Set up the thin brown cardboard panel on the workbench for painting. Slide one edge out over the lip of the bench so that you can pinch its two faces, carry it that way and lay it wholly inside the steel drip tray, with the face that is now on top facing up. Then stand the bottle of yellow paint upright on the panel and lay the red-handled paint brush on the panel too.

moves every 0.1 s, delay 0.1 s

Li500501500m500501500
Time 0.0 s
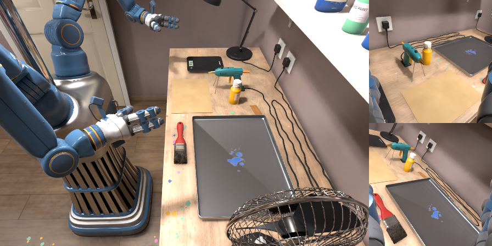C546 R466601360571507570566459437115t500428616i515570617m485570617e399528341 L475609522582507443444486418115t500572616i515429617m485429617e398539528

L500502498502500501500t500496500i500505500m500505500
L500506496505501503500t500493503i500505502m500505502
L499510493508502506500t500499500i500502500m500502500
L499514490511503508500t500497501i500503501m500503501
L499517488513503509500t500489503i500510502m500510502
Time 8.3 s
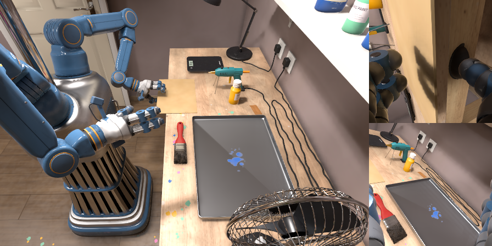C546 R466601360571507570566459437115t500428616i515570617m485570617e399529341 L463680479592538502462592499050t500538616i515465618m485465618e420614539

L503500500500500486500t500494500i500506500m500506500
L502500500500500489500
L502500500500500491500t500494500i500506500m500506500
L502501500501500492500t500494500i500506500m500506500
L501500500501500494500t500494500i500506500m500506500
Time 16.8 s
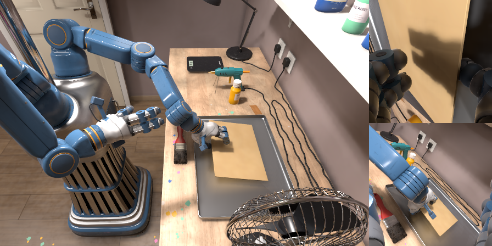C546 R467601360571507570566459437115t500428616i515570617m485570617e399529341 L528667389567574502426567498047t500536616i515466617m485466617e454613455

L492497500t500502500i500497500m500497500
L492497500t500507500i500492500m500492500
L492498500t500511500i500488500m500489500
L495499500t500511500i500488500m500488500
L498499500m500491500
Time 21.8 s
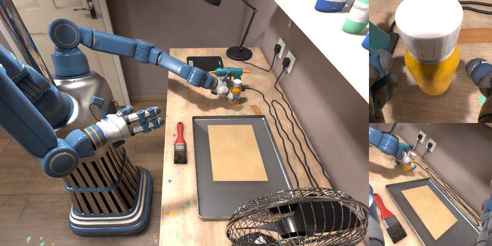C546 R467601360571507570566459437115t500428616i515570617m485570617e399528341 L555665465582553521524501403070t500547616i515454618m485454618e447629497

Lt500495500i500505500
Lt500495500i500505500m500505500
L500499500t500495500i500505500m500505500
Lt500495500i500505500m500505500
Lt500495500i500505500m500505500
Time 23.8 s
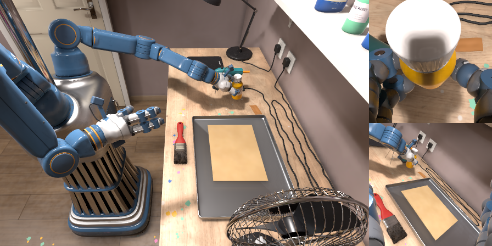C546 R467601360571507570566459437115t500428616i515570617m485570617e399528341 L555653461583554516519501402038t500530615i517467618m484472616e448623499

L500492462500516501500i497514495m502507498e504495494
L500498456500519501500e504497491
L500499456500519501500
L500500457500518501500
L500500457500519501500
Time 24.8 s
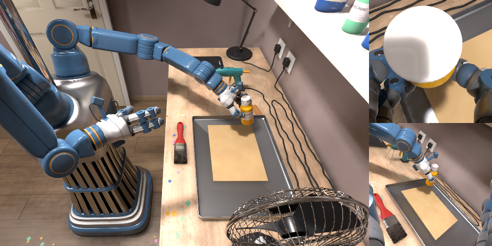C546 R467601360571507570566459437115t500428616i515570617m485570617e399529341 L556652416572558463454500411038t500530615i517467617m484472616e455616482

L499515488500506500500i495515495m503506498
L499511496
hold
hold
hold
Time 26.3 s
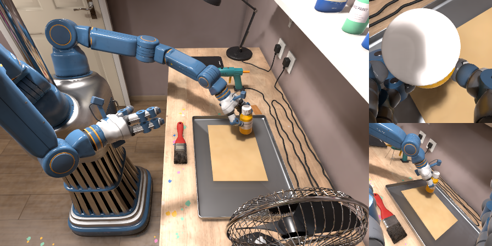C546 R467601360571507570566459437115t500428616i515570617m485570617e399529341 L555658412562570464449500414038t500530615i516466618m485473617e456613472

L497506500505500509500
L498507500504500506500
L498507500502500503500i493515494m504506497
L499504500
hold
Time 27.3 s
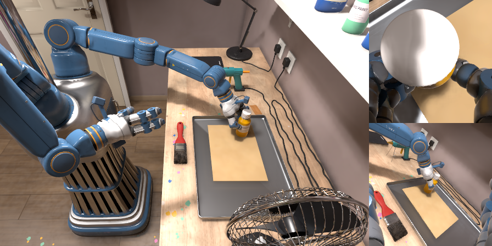C546 R467603361570512571568458440111t500432617i515566618m485566618e399528341 L555662412555577468449500414038t500530615i515466618m485472616e456612464

R507515509488498509500t500510499i500490499m500490499 L500502501t500501500i500499500m500499500
R507517510486497509500t500510499i500490499m500490499 Lt500501500
R508518511485496510500t500511500i500489500m500489500 Lt500502500i499498500m500497500
R509519511485497511500t500511500i500488500m500488500 Lt500502500i499498500m500497500
R509519511485497510500t500512500i500488500m500488500 Lt500507500i499494500m500492501
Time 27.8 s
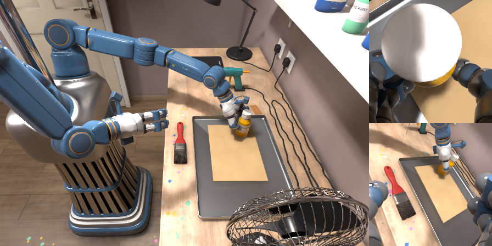C546 R472613367561542568579458455080t500448616i515550618m485550618e398526345 L555662412555577468449500414043t500533616i515464618m485471616e456612464

R509519511485497510500t500502500i500498500m500498500 Lt500514500i500490500m500487501
R509519512485496511500t500510499i500492499m500492499 L499498500t500519500i500485500m500482501
R509519512485496511500t500503500i500496500m500496500 L496494502t500515500m500484500
R509519512485497510500t500506499i500495499m500495499 L492488505t500509500i500493500
R508519512485497510500t500515497i500487498m500487498 L488482508
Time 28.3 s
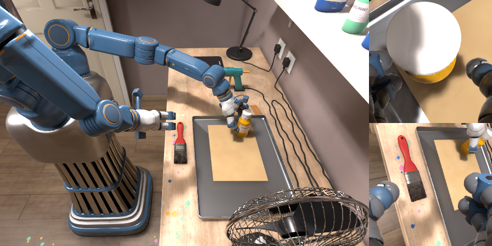C546 R477624373545570555589464473062t500457616i515542617m485542617e404526349 L553660413555577468450500414076t500550616i515450618m485453617e456611470

R508519512485497510500t500501500i500499500m500499500 L484478509
R509518511485497510500 L479472513e498492540
R509519512485497511500i500505501m500505501 L475468519500499500500e496491544
R509519513485497511500 L473471529499497498500e491490552
R509519512485497510500 L473478538498496497500e486495555
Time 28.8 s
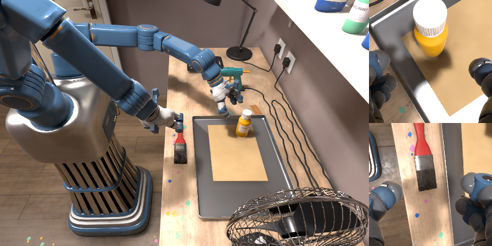C546 R482634380526590534596477487059t500458616i515540617m485540617e417527362 L541645423557576469452500412079t500551616i515450618m485451617e454606493

R509521512485496510500t500499500 L474483543498495496500e482498553
R509524512485496510500 L475486544498494495500e478499551
R510529513485497510500 L475487545498494495500e474500549
R511534514485497510500 L475487545498494495500e472501545
R511538514488498508500 L476486545498494495500e470501541
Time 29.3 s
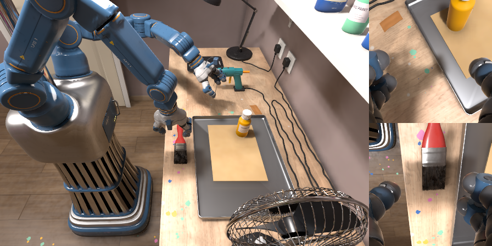C546 R488649387507599508600493499061t500458616i515541617m485541617e434536389 L527637447567569473461501408079t500551616i515450618m485450617e441606521

R509539512492498505500 L476487545497494495500e466502540
R505533508496499503500 L476487545497494495500e464502537
R503523505 L475487545498494495500e462501534
R501511502 L477487542498494495500e463501529
R500503501 L480488537498495495500e465501524
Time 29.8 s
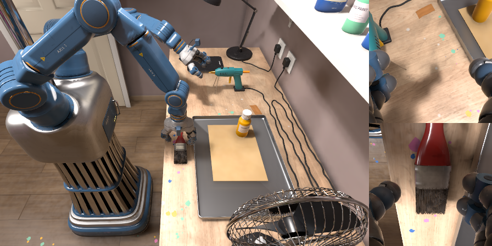C546 R491665391501600500600499500061t500458616i515541617m485541617e444549398 L513630471576561478472500404079t500551616i515450618m485450617e421607540

L484492529499496497500e472499518
L489494521499497498500e479501512
L494497510e489501506
hold
L500500500
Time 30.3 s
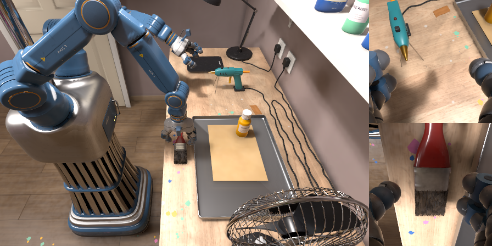C546 R491665391501600500600499500061t500458616i515541617m485541617e444549398 L508628480579558481477500403079t500551616i515450618m485450617e411607546

hold
R499501500
R500508499500499500500
R500515499500498500500
R500517499500498500500
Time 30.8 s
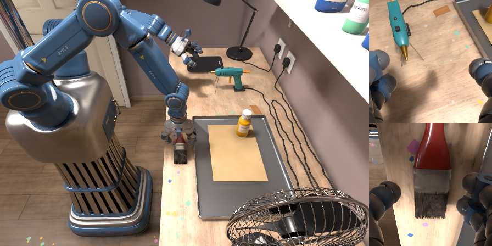C546 R491668391501600500600499502061t500458616i515541617m485541617e445551397 L508628480579558481477500403079t500551616i515450618m485450617e411607546

R500515500
R499512500
R497509500
R496507500
R496506500t500503500i500497500m500497500
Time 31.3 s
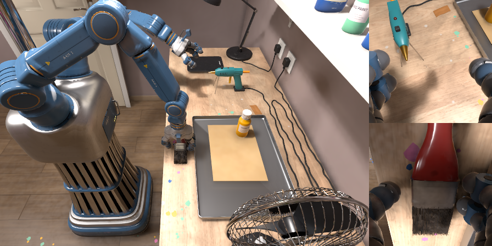C546 R491675391501600500600499503061t500458616i515541617m485541617e448555397 L508628480579558481477500403079t500551616i515450618m485450617e411607546

R497503500t500505500i500495500m500495500
R498502500
R499502500t500505500i500495500m500495500
Rt500505500i500495500m500495500
Rt500505500i500495500m500495500
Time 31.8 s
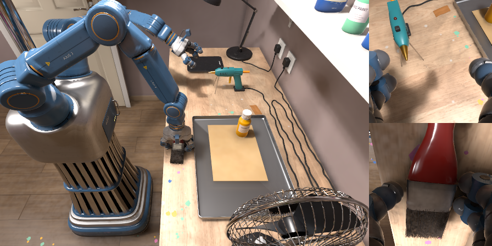C546 R489675391500600500600500503052t500461616i515536617m485536617e448556397 L508628480579558481477500403079t500551616i515450618m485450617e411607546

Rt500505500i500495500m500495500
Rt500501500i500500499m500495500
Ri500501500m500495500
Rt500503499i500497499m500498499
Rt500510498i500492498m500494498
R500500500t500516495i500488496m500490496
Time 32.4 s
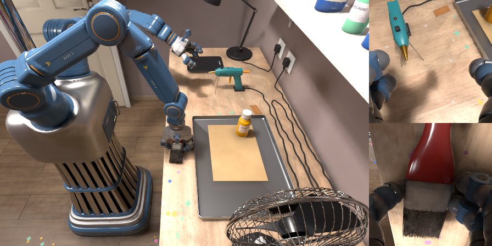C546 R490675391500600500600500503048t500461616i515534617m485531617e448556397 L508628480579558481477500403079t500551616i515450618m485450617e411607546

R501492500t500517495i500488496m500489496
R502482500t500516495i500488496
R507472498500500499500i500487496m500488496
R515469497500499499500
R530480493500498498500
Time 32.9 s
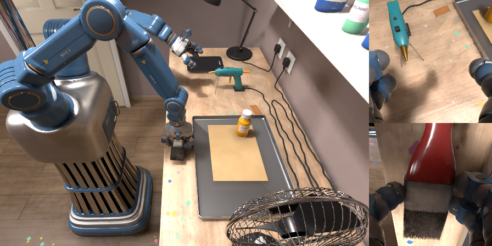C546 R492666391502600500600498503045t500464615i516533617m485531617e445550396 L508628480579558481477500403079t500551616i515450618m485450617e411607546

R544493491500498498500
R549500490500498498500
R549500490500498497500
R549499490500498497500
R548500490500498497500
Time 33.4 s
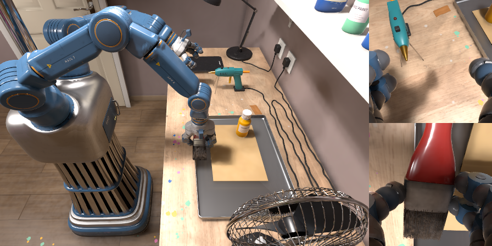C546 R516663386505600500600495507045t500464615i516533617m485531617e453564392 L508628480579558481477500403079t500551616i515450618m485450617e411607546

R545502491500498497500
R539504492500499497500
R525509495500499497500
R512513498
R505508500
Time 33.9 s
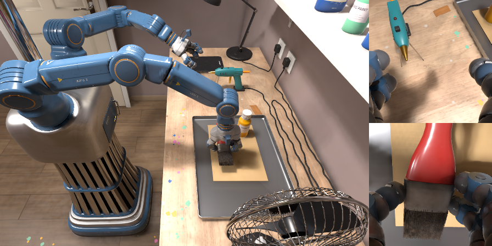C546 R536667382509600500599491510045t500464615i516533617m485531617e459585387 L508628480579558481477500403079t500551616i515450618m485450617e411607546

hold
hold
R499499500
hold
R500500500
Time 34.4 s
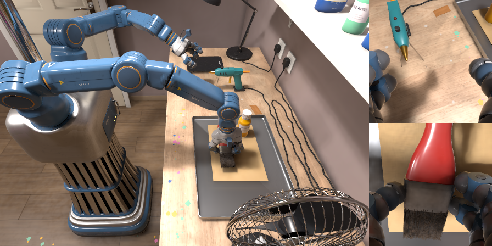C546 R536668382510600500599490510045t500464615i516533617m485531617e459586387 L508628480579558481477500403079t500551616i515450618m485450617e411607546

R500504500
R499508500501500501500
R499509500501500502500
R500508500500500502500t500511497i499490497m501491497
R500505500t500504499i500497499m500497499
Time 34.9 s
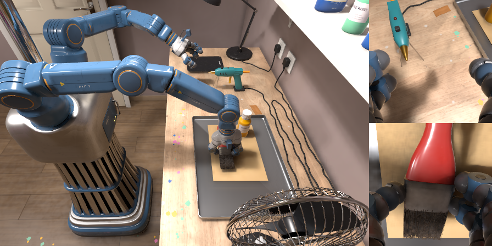C546 R536672382508600501599492510045t500464615i516533617m485531617e460592387 L508628480579558481477500403079t500551616i515450618m485450617e411607546

R500502500t500499500i500501500m500501500
Rt500499500i500501500m500501500
Rt500498500i500502500m500502500
R499500499t500498500i500502500m500502500
Rt500494500i500506500m500507500
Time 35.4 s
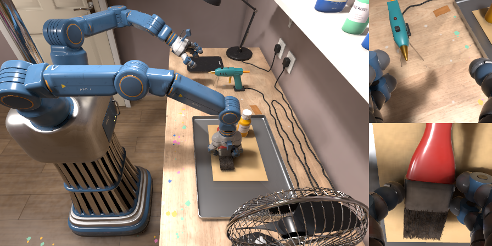C546 R536673382507600501599493510049t500462615i516535617m485533617e460592386 L508628480579558481477500403079t500551616i515450618m485450617e411607546

Rt500491500i500508500m500510500
Rt500490500i500506500m500508500
Rt500491500
hold
R500499500
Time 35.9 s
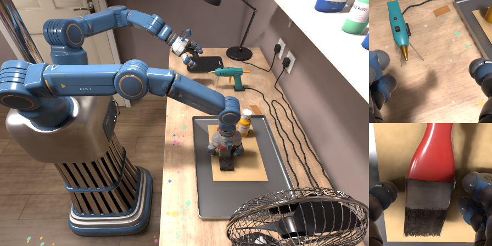C546 R536673382507600501599493510066t500453615i516542617m485541617e460592386 L508628480579558481477500403079t500551616i515450618m485450617e411607546

R499494500
R499486500t500502501
R498478501t500505500
R496473500500500499500t500501500i500506500m500506500
R491472497500501495500t500494500i500511500m500511500
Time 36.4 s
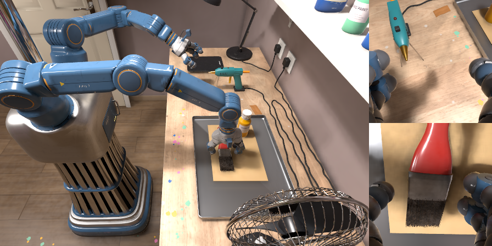C546 R536666382508600501599492510067t500453616i516542617m485542617e459583387 L508628480579558481477500403079t500551616i515450618m485450617e411607546

R486473495501502491500
R481475493501502488500e480441502
R478478492500502485500
R476479491500502484500
R475479491501502484500
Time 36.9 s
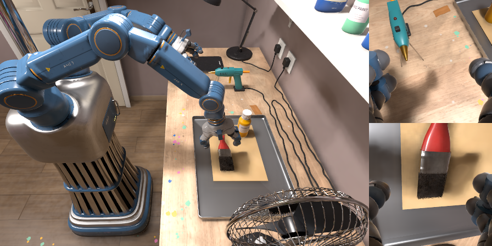C546 R527652379529596501595471506083t500446616i516552617m485552617e447552386 L508628480579558481477500403079t500551616i515450618m485450617e411607546

R477481492501502485500
R480483493501502487500
R484487494500502490500
R488490495500502492500
R492494497500501495500
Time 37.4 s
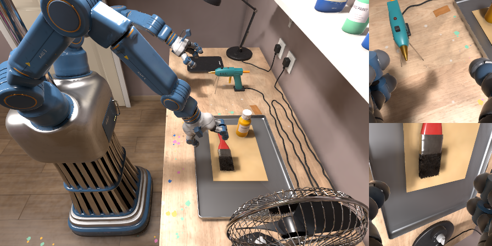C546 R516643375552585501585448502084t500446616i516553617m485553617e436538375 L508628480579558481477500403079t500551616i515450618m485450617e411607546

hold
hold
hold
R500499500
hold
